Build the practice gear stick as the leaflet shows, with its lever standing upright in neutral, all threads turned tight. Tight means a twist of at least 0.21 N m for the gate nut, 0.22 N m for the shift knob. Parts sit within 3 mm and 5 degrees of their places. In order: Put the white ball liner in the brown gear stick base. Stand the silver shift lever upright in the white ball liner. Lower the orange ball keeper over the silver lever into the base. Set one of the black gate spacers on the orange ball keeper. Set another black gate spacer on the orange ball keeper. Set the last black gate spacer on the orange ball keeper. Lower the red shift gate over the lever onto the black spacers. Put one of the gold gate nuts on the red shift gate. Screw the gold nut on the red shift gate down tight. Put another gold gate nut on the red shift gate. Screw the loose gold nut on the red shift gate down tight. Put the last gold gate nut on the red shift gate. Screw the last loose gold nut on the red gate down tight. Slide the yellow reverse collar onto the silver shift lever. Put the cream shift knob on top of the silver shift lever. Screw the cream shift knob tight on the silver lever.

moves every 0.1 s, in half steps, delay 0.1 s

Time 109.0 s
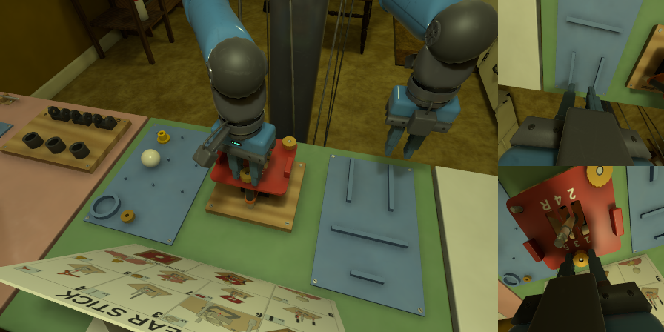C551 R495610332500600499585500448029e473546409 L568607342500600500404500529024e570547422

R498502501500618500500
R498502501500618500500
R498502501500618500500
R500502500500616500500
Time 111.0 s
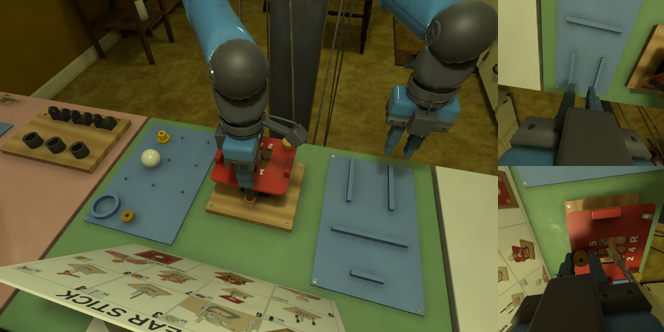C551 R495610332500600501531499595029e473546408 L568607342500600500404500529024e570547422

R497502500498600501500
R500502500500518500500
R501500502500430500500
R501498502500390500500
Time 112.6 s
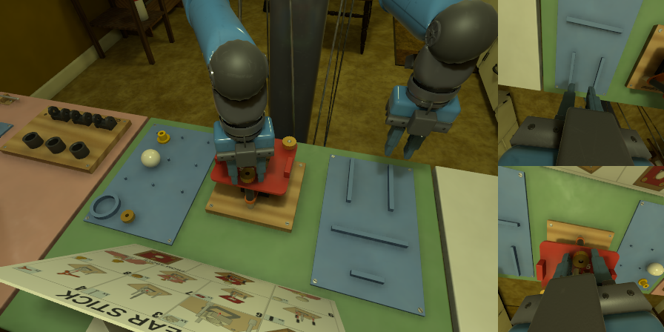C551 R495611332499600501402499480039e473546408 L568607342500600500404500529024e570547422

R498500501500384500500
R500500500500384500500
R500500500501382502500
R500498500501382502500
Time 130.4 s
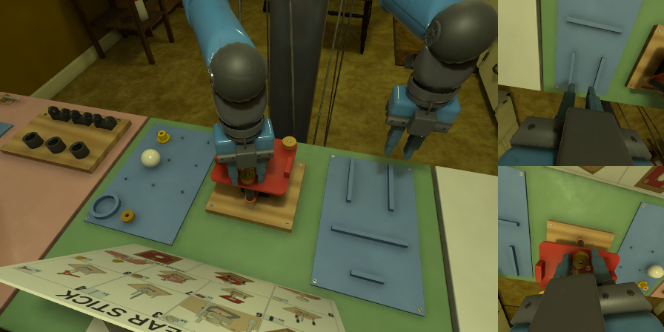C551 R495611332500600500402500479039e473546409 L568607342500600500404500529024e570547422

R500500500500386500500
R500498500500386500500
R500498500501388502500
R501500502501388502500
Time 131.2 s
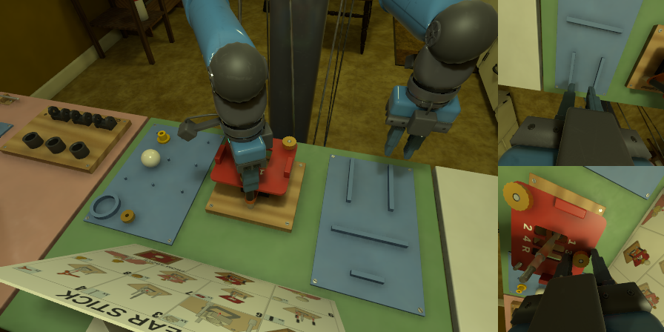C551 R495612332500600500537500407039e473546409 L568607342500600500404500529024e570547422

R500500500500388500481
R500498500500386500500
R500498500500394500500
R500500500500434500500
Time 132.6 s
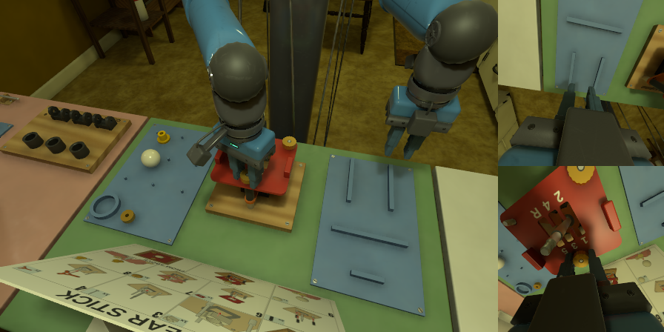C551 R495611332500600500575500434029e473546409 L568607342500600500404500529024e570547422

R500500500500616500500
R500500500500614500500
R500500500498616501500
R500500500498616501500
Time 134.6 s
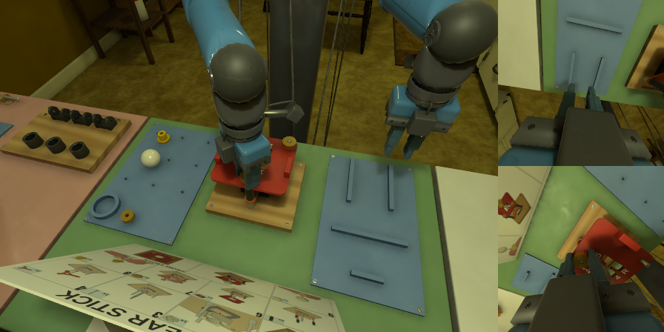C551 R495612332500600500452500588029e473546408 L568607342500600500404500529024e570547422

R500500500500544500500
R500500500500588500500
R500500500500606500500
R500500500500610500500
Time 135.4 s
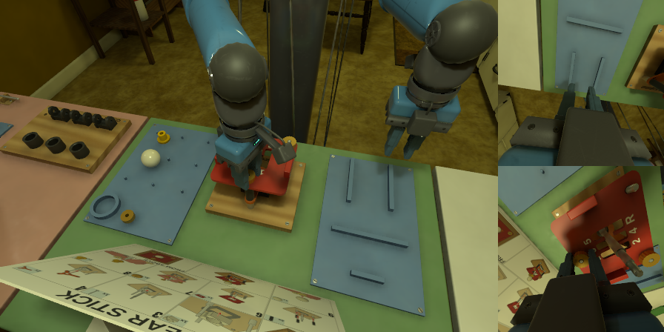C551 R495612332500600500562500578029e473546409 L568607342500600500404500529024e570547422

hold
hold
hold
R498484501500492500500
R496468501500480500500
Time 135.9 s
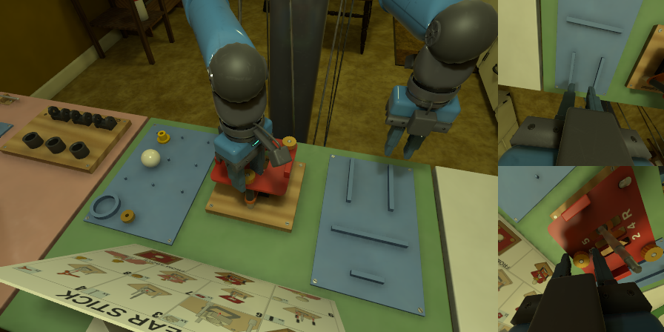C551 R495612332500600500566500575043e473546409 L568607342500600500404500529024e570547422

R484466499500466500500
R470472499502450499500
R452480498502434499500
R436490497500420500500
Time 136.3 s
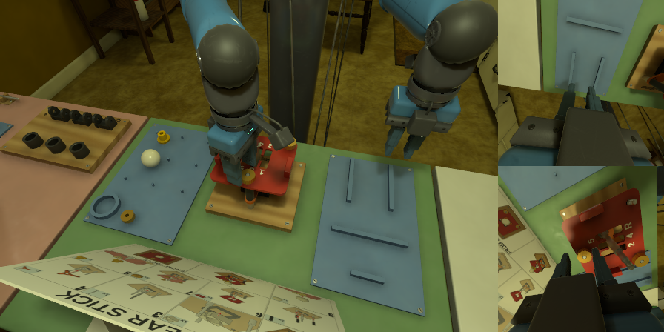C551 R491605332501600500544500590043e472547409 L568607342500600500404500529024e570547422

R422510495498410501500
R412528494501406502500
R409538494501404502500
R409540494500404500500
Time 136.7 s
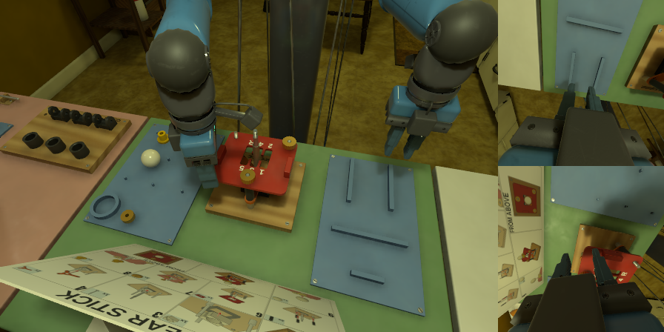C551 R475607331501600501480499598043e468547410 L568607342500600500404500529024e570547422

R408542495500404500500
R408542495498404501500
R408542495498404501500
R409542494500404500500
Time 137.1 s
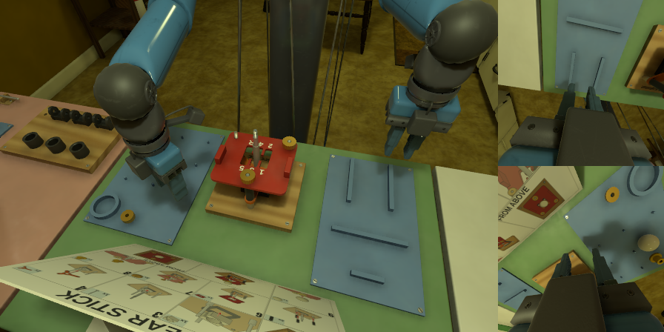C551 R454616330501600501420500560043e463546408 L568607342500600500404500529024e570547422

R412542494500408500500
R418542495498414501500
R429540494498426501500
R443534497500440500500
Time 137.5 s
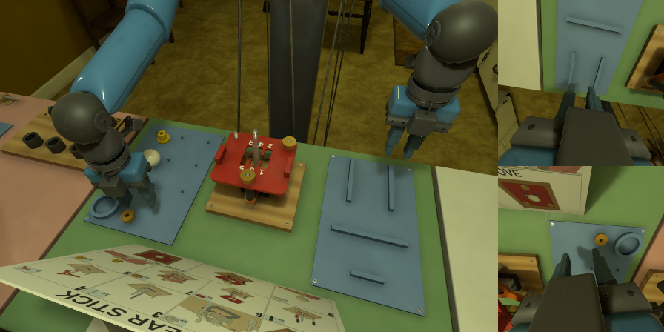C551 R435626328501600501400501495043e457544401 L568607342500600500404500529024e570547422

R462526498500458500500
R476518498498474501500
R487510499500488503500
hold
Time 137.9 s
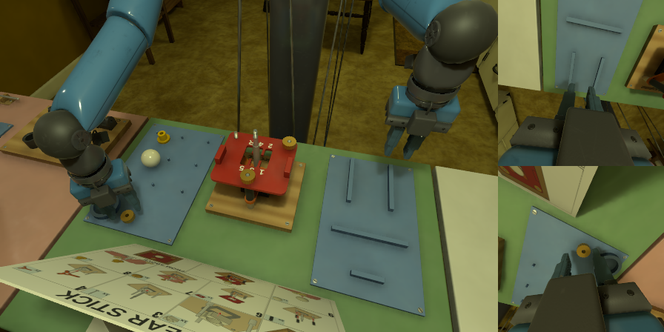C551 R425632328501600501408501461043e452541395 L568607342500600500404500529024e570547422

hold
hold
hold
R500516497499498498500
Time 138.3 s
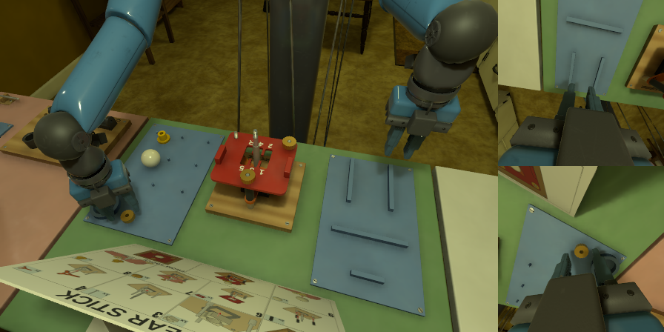C551 R425633328500600501408500460043e452541395 L568607342500600500404500529024e570547422

R500530497497498500500
R500530497
R502522499500500500477
R500512500
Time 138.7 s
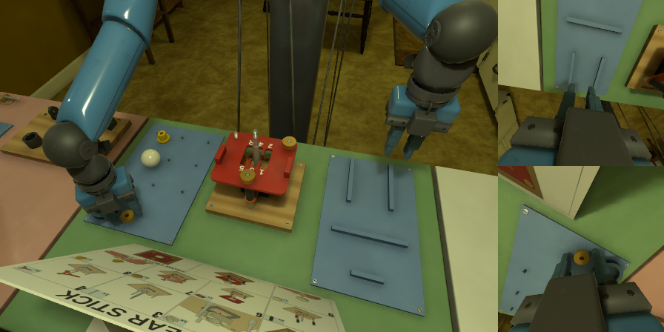C551 R425638327500600500409500459043e450539392 L568607342500600500404500529024e570547422

R500506500
hold
hold
hold
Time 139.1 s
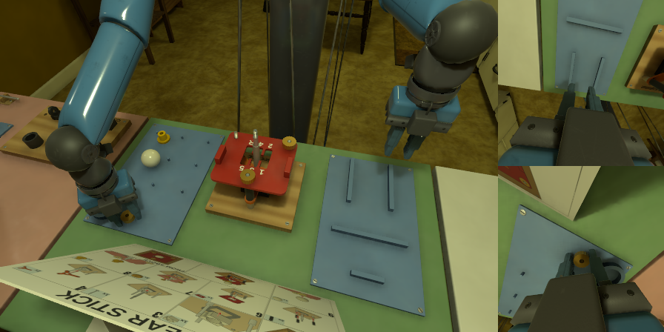C551 R425640327500600500409500459029e450538390 L568607342500600500404500529024e570547422

hold
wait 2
R500482500500490500500
R501462502500478500500
R509444506500462500500
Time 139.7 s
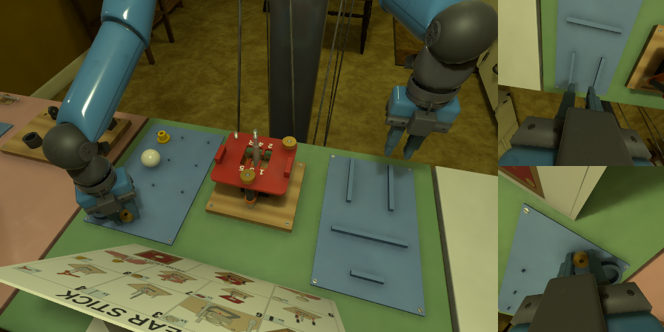C551 R425637327500600500411500454029e450538391 L568607342500600500404500529024e570547422

R518430512500446500500
R534418520500426500500
R550412528500410500500
R567422535500400500500
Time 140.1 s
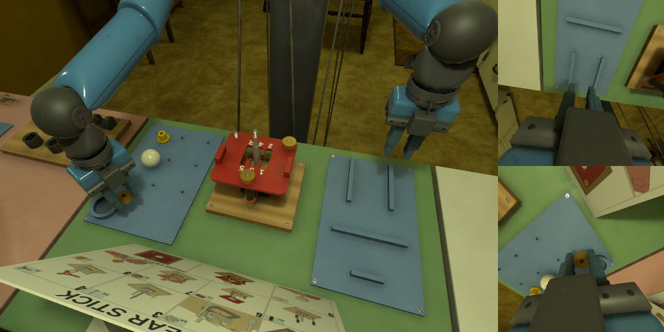C551 R431621330500600499441500419029e456544403 L568607342500600500404500529024e570547422

R582436545500392500500
R592448552503390500500
R600456556503390500500
R605464557502390499500
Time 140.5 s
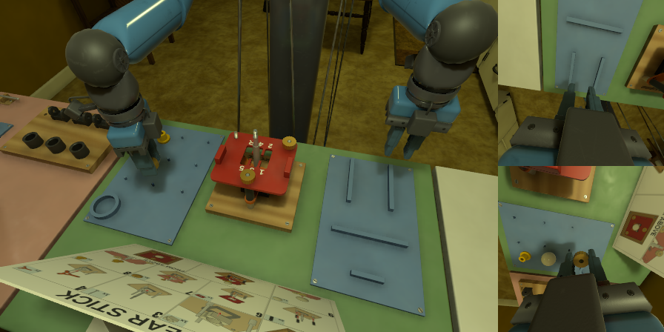C551 R449607340499600500518500402029e463548418 L568607342500600500404500529024e570547422

R605472557502390499500
R605482557502390499500
R603492557502392499500
R589502549500406497500
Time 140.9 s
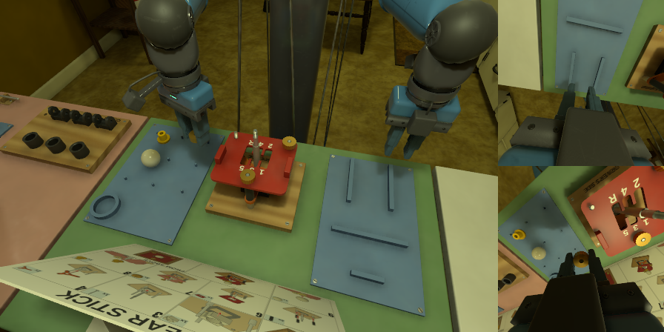C551 R472601353499600500585501447029e466550431 L568607342500600500404500529024e570547422

R572510539500422497500
R554516530502440499500
R537518520500458500500
R520516510499478498500
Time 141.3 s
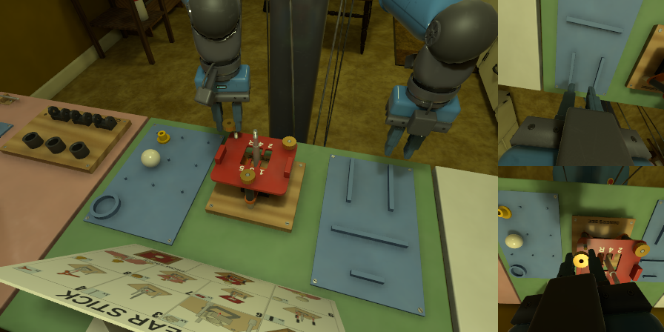C551 R486604361499600500600501498029e465549438 L568607342500600500404500529024e570547422

R507510503499492498500
hold
R500502500
hold
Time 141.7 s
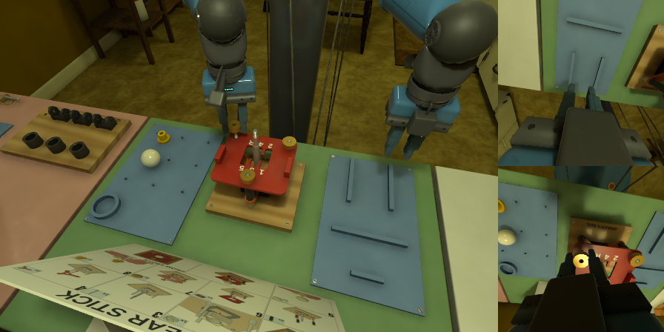C551 R488606362500600499600500505029e464549439 L568607342500600500404500529024e570547422

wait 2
R501500502
R501504502
R501508502
R500508500
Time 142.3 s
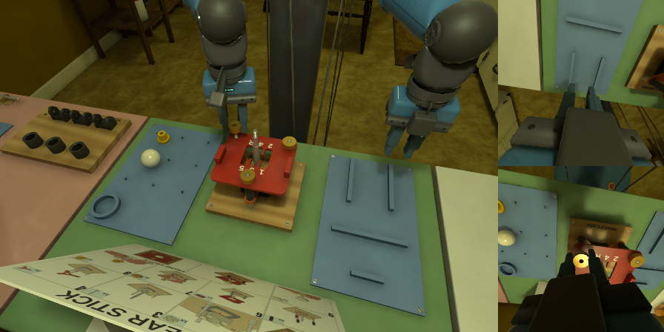C551 R488606362500600499600500505029e464549439 L568607342500600500404500529024e570547422

R500508500
R500508500
R500508500
R500508500
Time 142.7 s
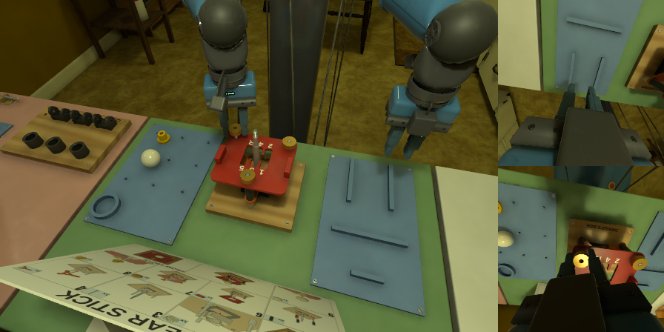C551 R488608362500600499600500505029e464549439 L568607342500600500404500529024e570547422

R500508500
R500506500
R498504501
hold
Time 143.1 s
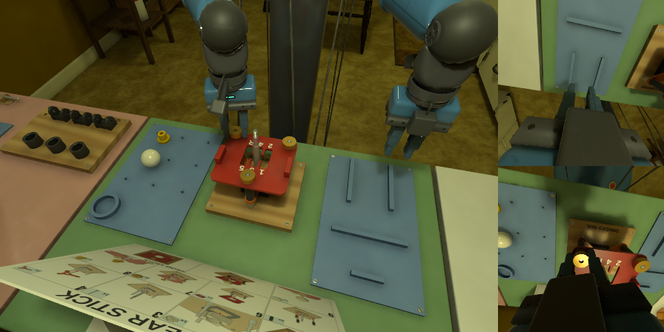C551 R488610362500600499600500505029e464549439 L568607342500600500404500529024e570547422

hold
R500504500500550500500
R500504500500598500500
R500504500500616500500
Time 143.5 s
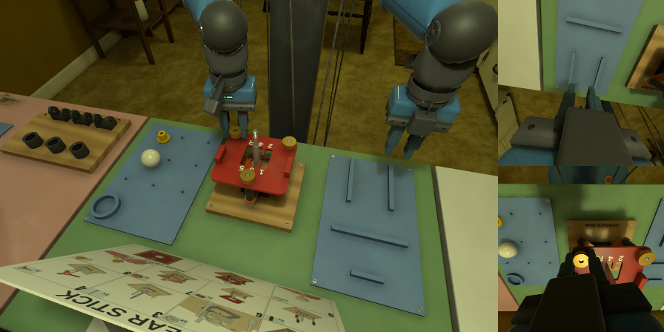C551 R488610362500600499598500480029e464549439 L568607342500600500404500529024e570547422

R500504500500618500500
R500504500500618500500
R500504500500618500500
R500504500500618500500
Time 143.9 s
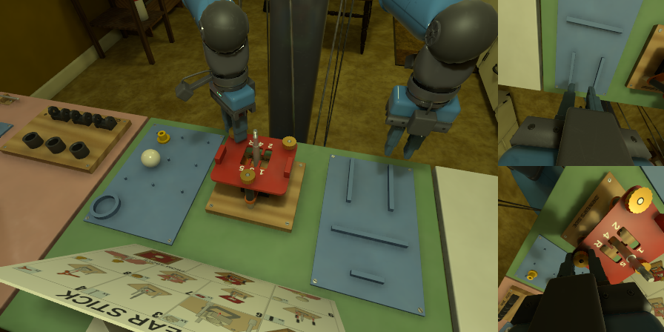C551 R488610362499600500546500411029e464549438 L568607342500600500404500529024e570547422

R500504500500618500500
R499504498500618500500
R499504498501620502500
R499504498501620502500
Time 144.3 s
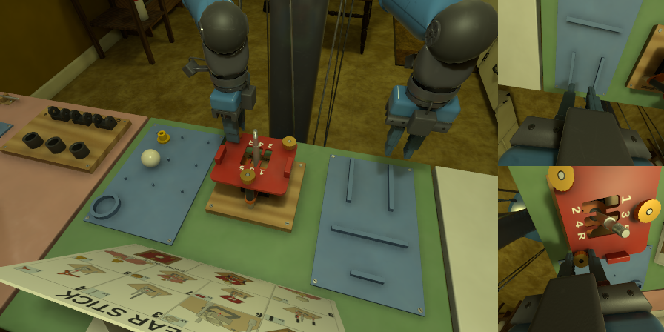C551 R488610362499600501460500408029e464549438 L568607342500600500404500529024e570547422

R497504500498618501500
R497504500498618501500
R497504500501618502500
R497504500501618502500
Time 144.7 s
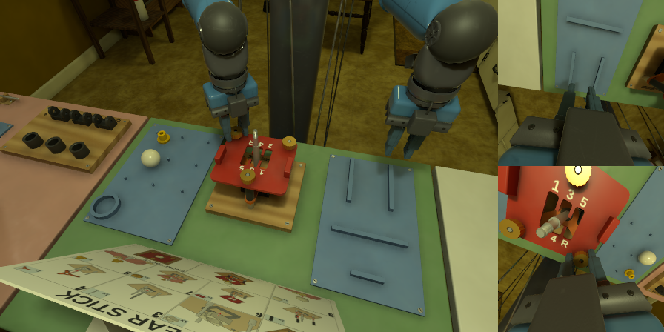C551 R488610362500600501404500474029e465549437 L568607342500600500404500529024e570547422

R498504501498620501500
R498504501500620503500
R498504501501618502500
R498504501500618500500
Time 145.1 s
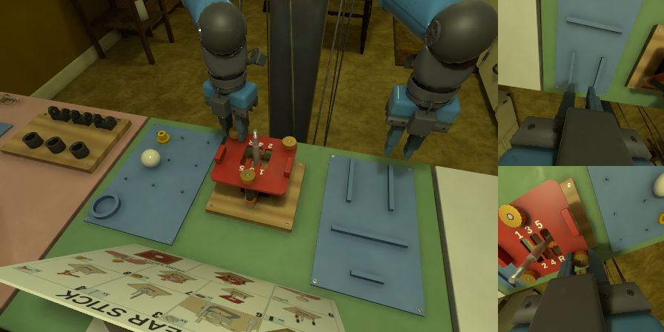C551 R488610362500600501419500559029e464549437 L568607342500600500404500529024e570547422

R498504501500618500500
R498504501501618502500
R498504501501620502500
R498504501500620500500
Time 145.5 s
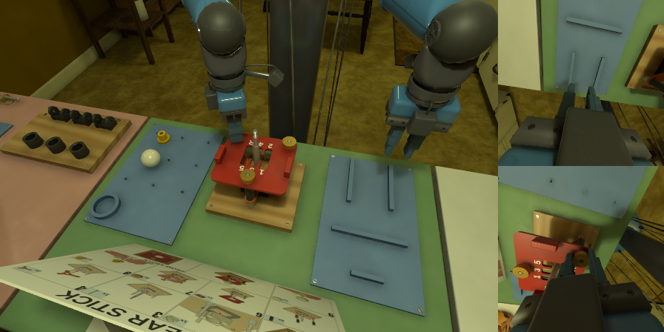C551 R488610362501600501495499600029e464549438 L568607342500600500404500529024e570547422

R500504503500618500510
R500504503501618502500
R500504503501602502500
R498504501500520500500
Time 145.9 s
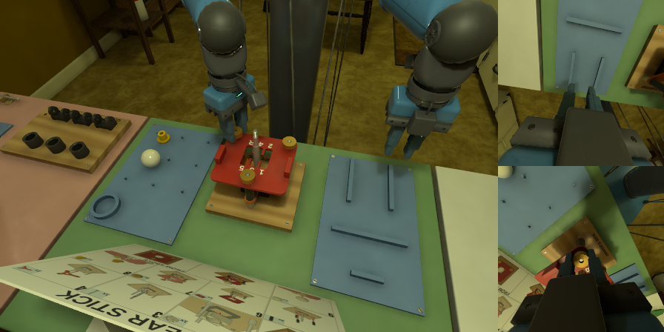C551 R488610362501600500574500568030e464549438 L568607342500600500404500529024e570547422

R500502500500430500500
R500500500500390500500
R500500500500384500500
R499500498500382500500
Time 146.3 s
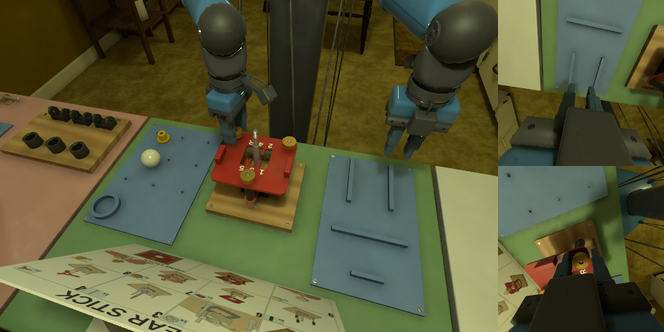C551 R488611362501600500533500594039e464549438 L568607342500600500404500529024e570547422

R499500498500382500500
R500500500502384499500
R500500500502384499500
R502498499500382500500
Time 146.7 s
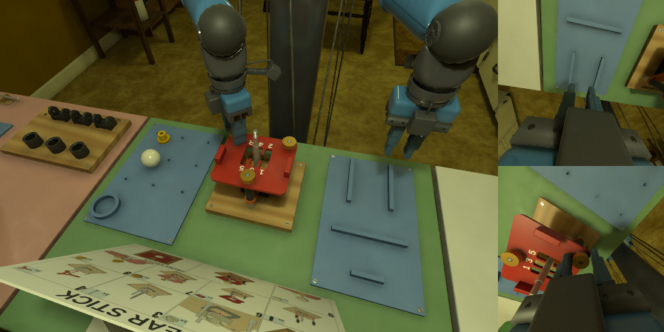C551 R488611362501600501447499585039e464549438 L568607342500600500404500529024e570547422

R500500500500382500500
R500500500500382500500
R500500500502382499500
R500500500502382499500
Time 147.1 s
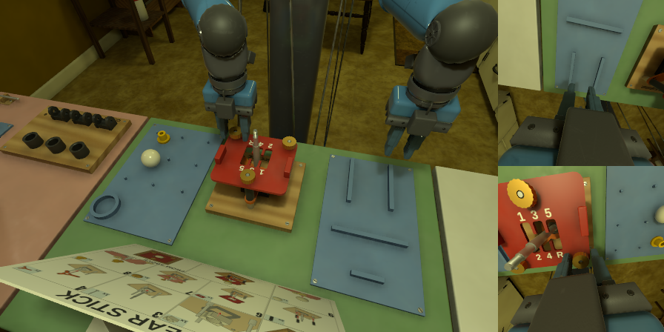C551 R488611362500600501401500511039e464549438 L568607342500600500404500529024e570547422

R500500500500384500500
R501500502500384500500
R501500502500382500500
R500500500500382500500
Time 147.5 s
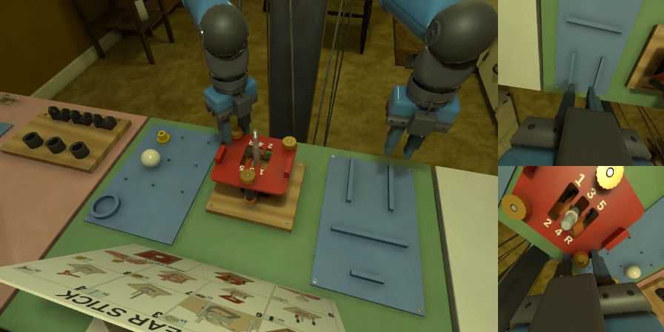C551 R488611362499600501429500430039e464549437 L568607342500600500404500529024e570547422

R500500500500382500500
R500500500502382499500
R500500500502382499500
R500498500500384500500
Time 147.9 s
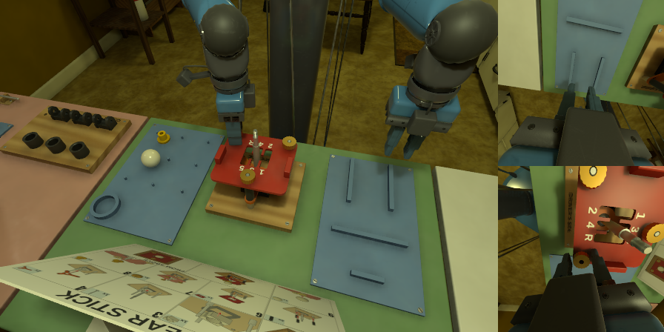C551 R488611362499600501511501401039e464549438 L568607342500600500404500529024e570547422

R500498500500384500500
R500500500500382500500
R500500500499382498481
R500500500502382499500
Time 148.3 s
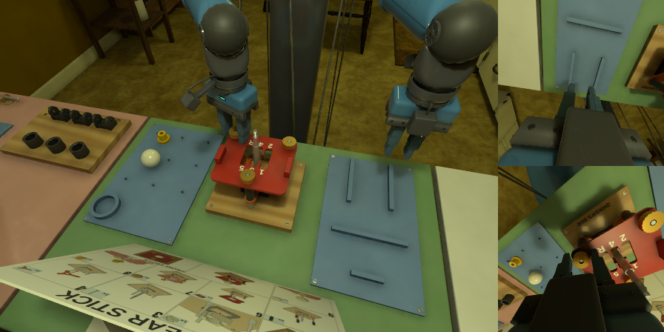C551 R488611362499600500585501447039e464549438 L568607342500600500404500529024e570547422

R500500500500390500500
R500500500500434500500
R498500501500478500500
hold
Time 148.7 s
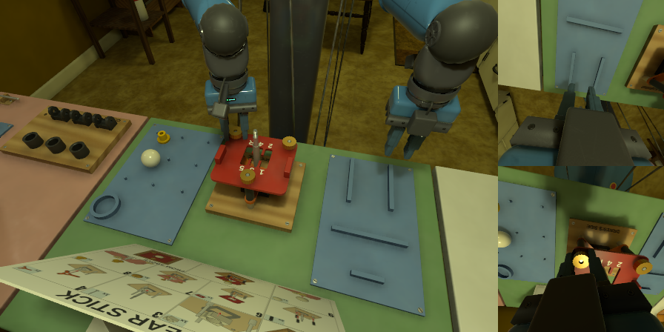C551 R488611362500600500600500507029e464549438 L568607342500600500404500529024e570547422

hold
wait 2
R498500501500546500500
R498500501500592500500
R498500501500608500500
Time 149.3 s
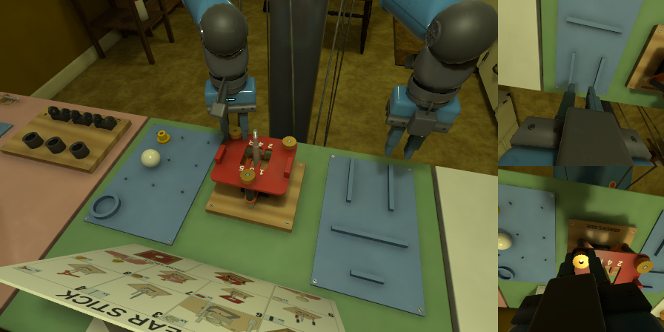C551 R488611362500600500600500494029e464549438 L568607342500600500404500529024e570547422

R498500501500610500500
R500500500500610500500
R500500500500610500500
R500500500500610500500
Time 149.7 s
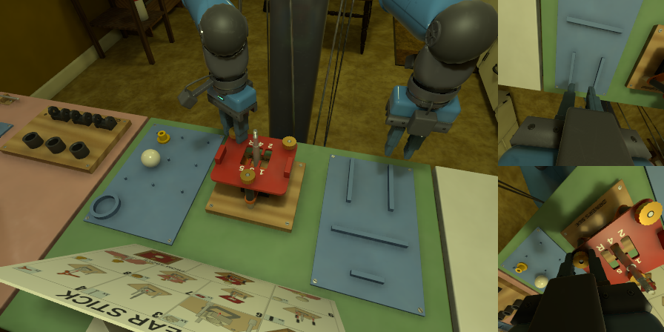C551 R488611362499600500563501422029e464549438 L568607342500600500404500529024e570547422

R500500500500608500500
R500500500500608500500
R500500500500610500500
R500500500500610500500
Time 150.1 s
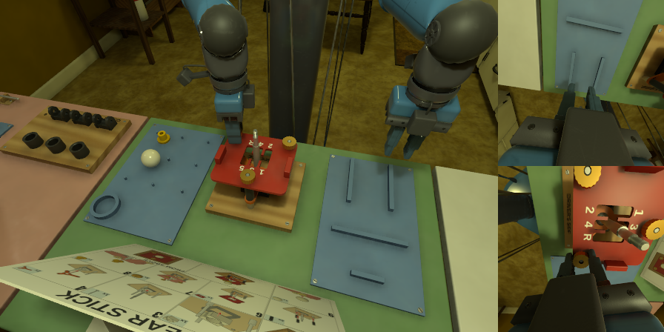C551 R488611362500600501485501401029e464549438 L568607342500600500404500529024e570547422

R500500500500608500500
R500500500500610500500
R500500500500610500500
R500500500500608500500
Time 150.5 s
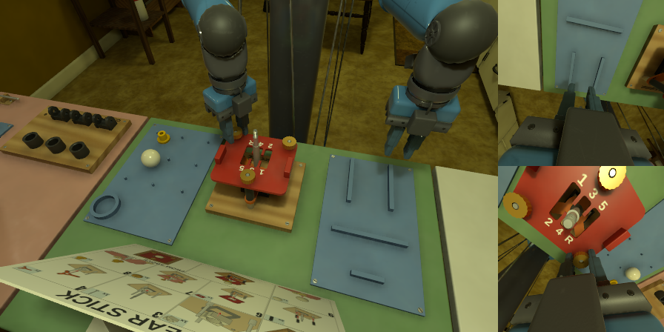C551 R488611362500600501417501445029e464549438 L568607342500600500404500529024e570547422

R500500500500608500500
R500500500500610500500
R500500500500610500500
R500500500500610500500
